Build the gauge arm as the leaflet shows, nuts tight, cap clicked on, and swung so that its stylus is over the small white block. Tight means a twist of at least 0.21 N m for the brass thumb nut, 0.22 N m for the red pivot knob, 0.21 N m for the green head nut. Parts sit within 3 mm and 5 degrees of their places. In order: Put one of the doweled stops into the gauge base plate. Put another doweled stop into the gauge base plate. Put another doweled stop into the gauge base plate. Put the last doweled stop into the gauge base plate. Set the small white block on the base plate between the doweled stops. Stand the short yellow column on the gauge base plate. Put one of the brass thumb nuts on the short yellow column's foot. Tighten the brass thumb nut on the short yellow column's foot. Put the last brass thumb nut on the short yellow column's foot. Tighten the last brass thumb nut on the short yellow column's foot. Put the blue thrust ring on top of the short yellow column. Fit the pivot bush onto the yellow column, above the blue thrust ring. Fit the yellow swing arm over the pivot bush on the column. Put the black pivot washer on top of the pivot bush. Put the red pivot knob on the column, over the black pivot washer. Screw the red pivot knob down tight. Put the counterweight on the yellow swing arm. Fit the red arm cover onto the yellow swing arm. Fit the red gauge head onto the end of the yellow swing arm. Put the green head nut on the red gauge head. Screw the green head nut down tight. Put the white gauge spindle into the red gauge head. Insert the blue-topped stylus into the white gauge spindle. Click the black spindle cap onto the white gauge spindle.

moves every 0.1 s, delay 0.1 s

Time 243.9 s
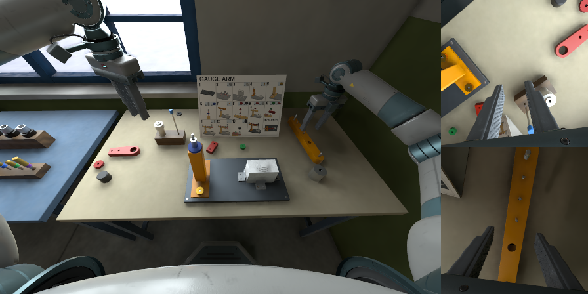C550 R611625383500600500599500513066e642571305 L438576347500600500411500545034e366530307 E500550

R500537499
R499535499
R499530499
R500524499
R500515499
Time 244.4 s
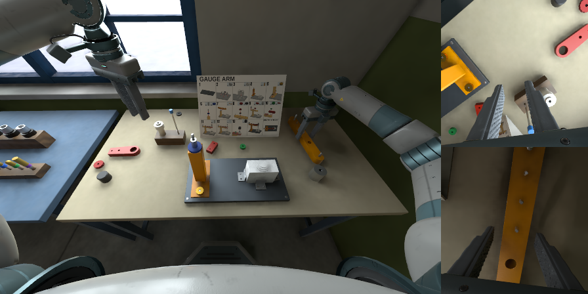C550 R611639383500600500599500513066e642577304 L438576347500600500411500545034e366530307 E500550

hold
hold
hold
hold
R500499499500500500460
R500499499500500500460
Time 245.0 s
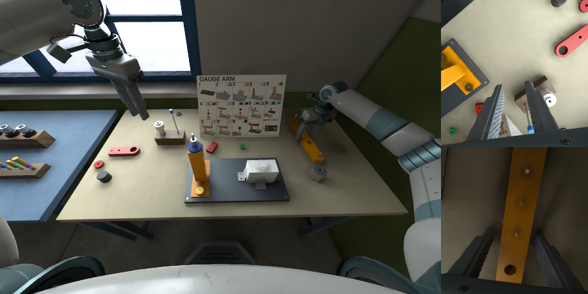C550 R611642383500600500599500513066e642579303 L438576347500600500411500545034e366530307 E500550

R500499499500500500460
R499499499500500500490
R499498499500500500490
R499491499500500500490
R499481499
R500460499
R499442499
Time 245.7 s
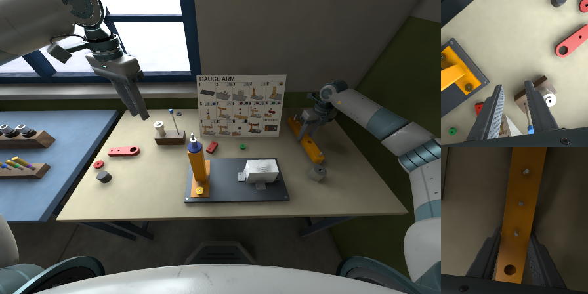C550 R611640383500600500599500513040e642577303 L438576347500600500411500545034e366530307 E500550

R499424499
R496416497e501457510
R491414493500495500500e503448507
R484417488500487500500e503438506
R476425482500473500500e503438501 Le502501502
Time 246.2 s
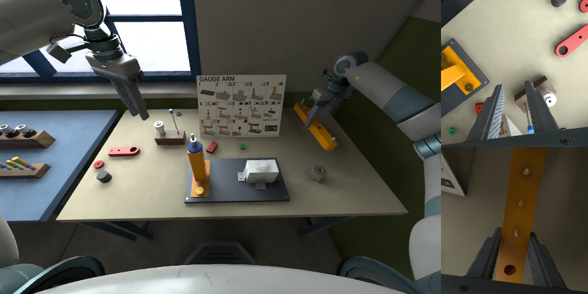C550 R610611382500600500599500516040e644560306 L438576347500600500411500545034e366530307 E500550

R470433477500461500500e501441500
R465441472500452500500e500450498
R461447470500448500500e497453499
R458451468500447500500e495455499
R455453466499446500500e493455499
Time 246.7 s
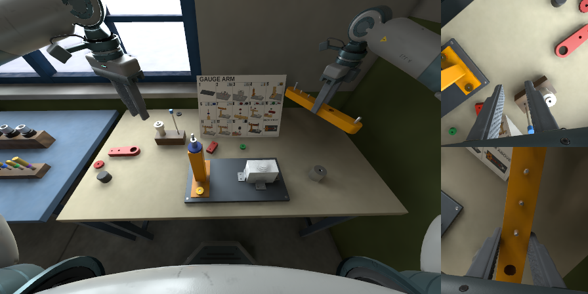C550 R598586373501600501575499566040e644539305 L438577347500600500411500545034e366530307 E500550

R453457464499446501500e490459501
R451461463499446501500e488466504
R448466461499446501500e487468504
R446471460499446500500e484472508
R445476459500446500500e481478512
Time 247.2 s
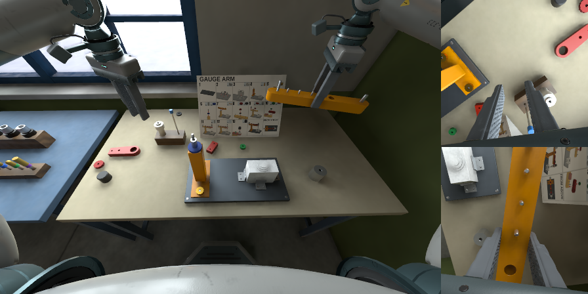C550 R581572361500600501518499598040e642527305 L438577347500600500411500545034e366530307 E500550

R444480458500446500500e479485516
R443484458499446500500e476487519
R443488457499446500500
R442491457499446500500
R442493457499446501500
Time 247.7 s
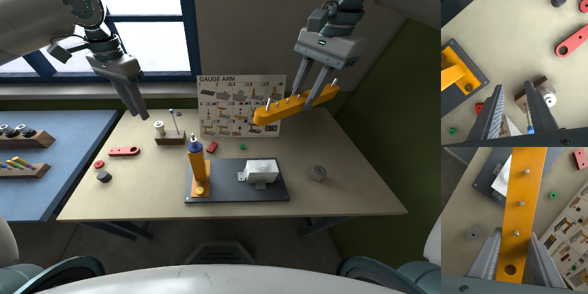C550 R557564343501600501441500580040e631518312 L438576348500600500411500545034e366530307 E500550

R442495457499446501500e462494528
R442497456499446501500e457494529
R441497456499446500500e451494531
R441497456499446500500e447495531
R441497456499445500500e441497531
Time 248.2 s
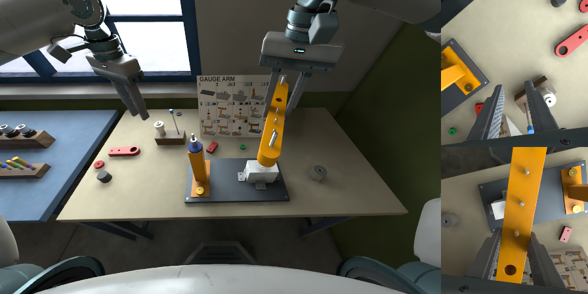C550 R537563328500600501403500526040e618516321 L438577347500600500411500545034e366530307 E500550

R442497456499446501500e439495527
R443497456499446501500e438486520
R443497456499447501500e435486517
R443497456500446500500e430489516
R443497456500446500500e425498516 L501499498
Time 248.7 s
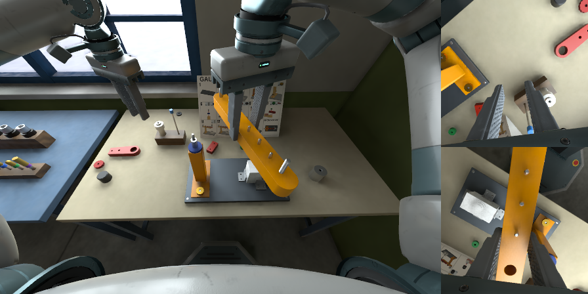C550 R512562309500600500415500447040e588510331 L438577347500600500411500545034e366530307 E500550

R443497457500446500500e423504515
R444497457499447500500e422507511
R447497459499450501500e428499502
R452497461500454501500e437493496
R462497469500464501500e452492494
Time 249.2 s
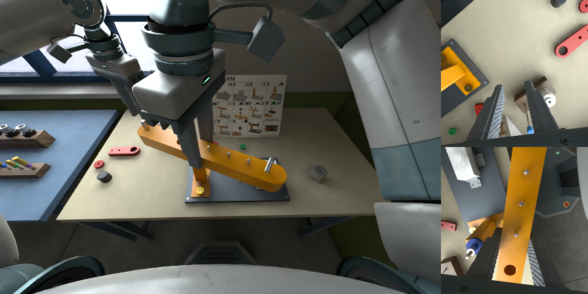C550 R492561294501600500467500406040e563510335 L438577347500600500411500545034e367530307 E500550

R474497477500474501500e465497495
R486498487500485500500e480501498
R494498494e491502500
Re497501500
hold
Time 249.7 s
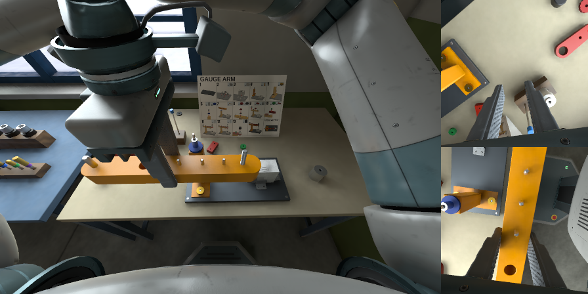C550 R481561286500600500503500400040e549508333 L438577347500600500411500545034e367530307 E500550

hold
hold
hold
R502499499
R503499498
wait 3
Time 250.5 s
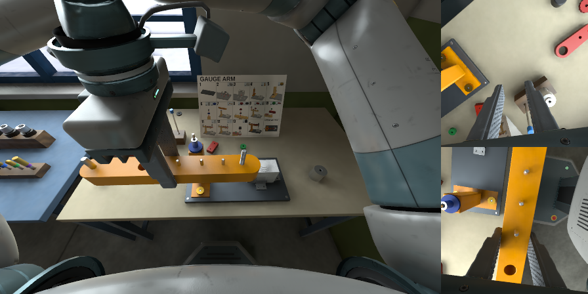C550 R481561286500600500503500400040e549508333 L438576347500600500411500545034e367530307 E500550

R501498499
hold
B501500500
B507497500
B519492500
B532486501
R504499504499500501500 B541482501
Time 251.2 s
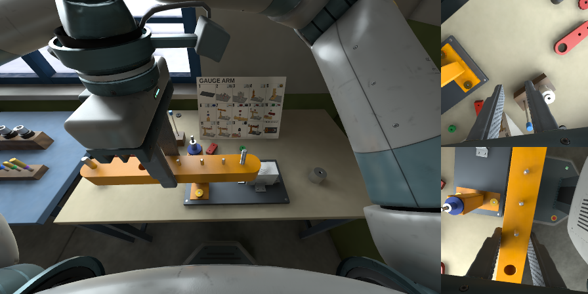C549 R481561287501600501503501400040e549508333 L438576348500600501411500545034e367530308 E500550

B547479501
B548479500
B543481501
R499498495 B534485501
B522490500
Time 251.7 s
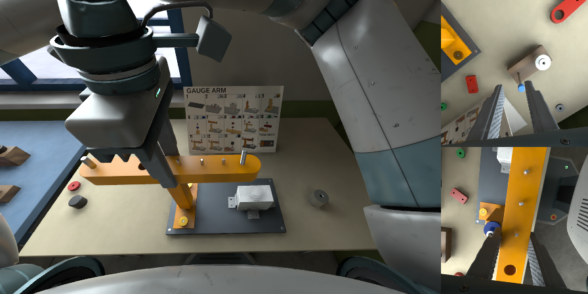C550 R480561285500600500503500400040e548508331 L438577347500600500411500545034e366530306 E500550

hold
hold
hold
hold
hold
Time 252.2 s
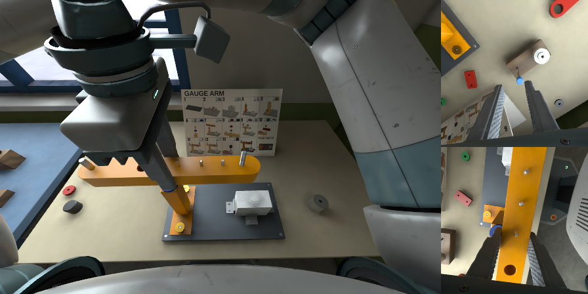C550 R481561286500600501503501400040e549508333 L438576347500600500411500545034e367530308 E500550

hold
hold
hold
R501499498
R501502500
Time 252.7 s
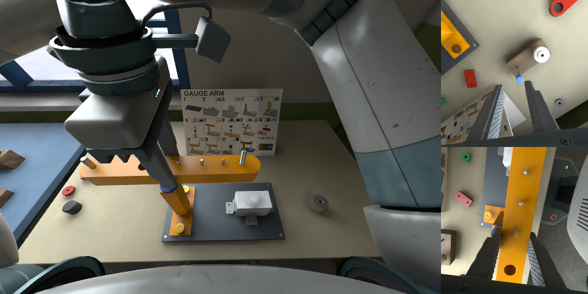C550 R481561286500600500503500400040e549508333 L438576347500600500411500545034e367530307 E500550

R502506504
R501514509
R501522513
R501530515
R501534516 L501499499
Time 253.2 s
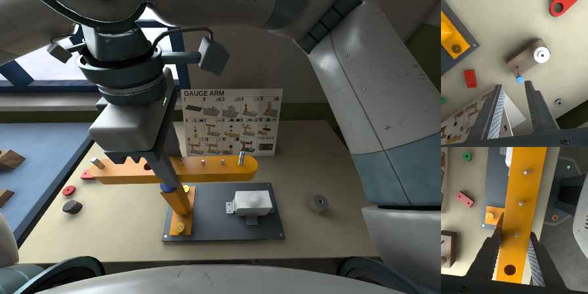C550 R481566289500600500503500400040e550512335 L438576347500600500411500545034e367530307 E500550

R501532513
R501528508e504521507
R501520503e501514504
R501513500e501507502
hold
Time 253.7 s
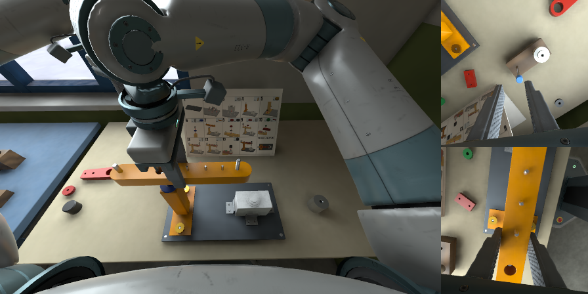C550 R480578293500600500503500400040e551521338 L438576347500600500411500545034e367530307 E500550

hold
hold
hold
R501502499
R501502500
hold
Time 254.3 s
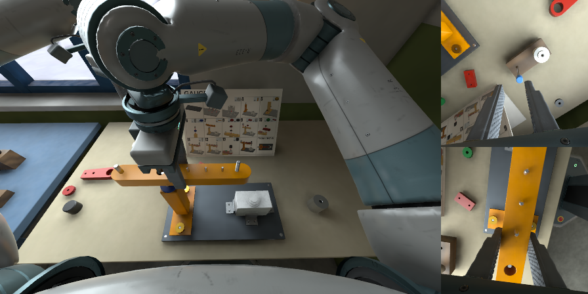C550 R480579294499600500503500400040e552522338 L438577348500600500411500545034e367530307 E500550

R500501500
R499501499
R499501498
R500501497
R501501496
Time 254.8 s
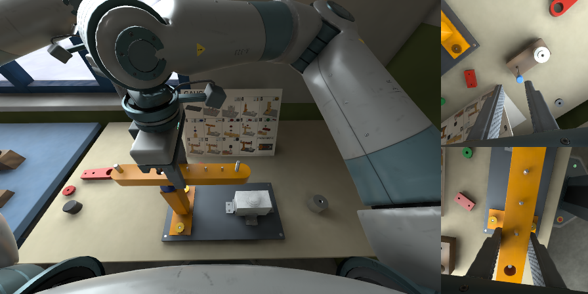C550 R480579294499600500503500400040e551522338 L438577348500600500411500545034e367530307 E500550

R502501497
R503501497
R504501499
R503501500
R502501501
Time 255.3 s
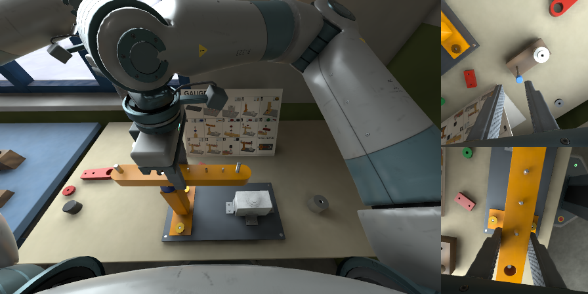C550 R481579294499600501503501400040e552522338 L438577348500600500411500545034e367530307 E500550

R501500502
R500500501
R498500500
R497499498
R497499496
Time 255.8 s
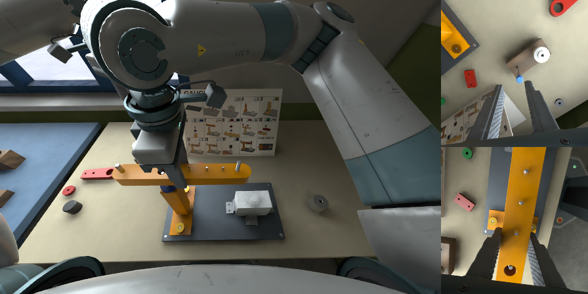C550 R481579294500600500503500400040e552522338 L438577348500600500411500545034e367530307 E500550

R498499495
R500498499500500500500
hold
hold
hold
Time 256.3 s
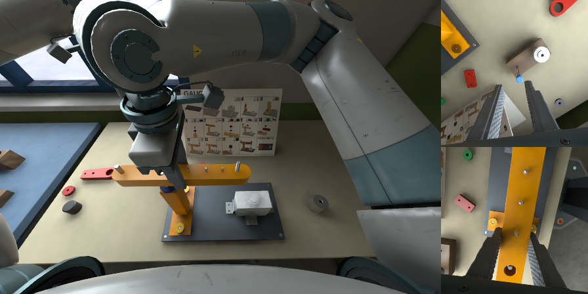C550 R481580294501600500503500400040e551522338 L438577347500600500411500545034e367530307 E500550

hold
hold
R500501499
R500505499
R500511499
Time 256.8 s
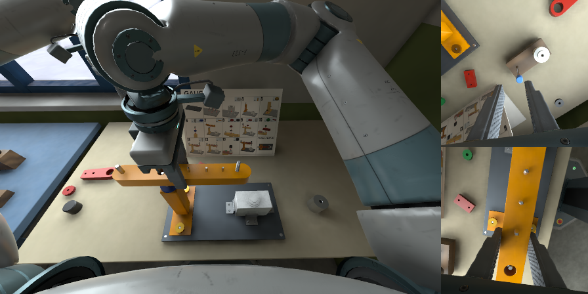C550 R481580294501600500503500400040e551523338 L438577348500600500411500545034e367530307 E500550

R500515499
R500515499
R500512499
hold
hold
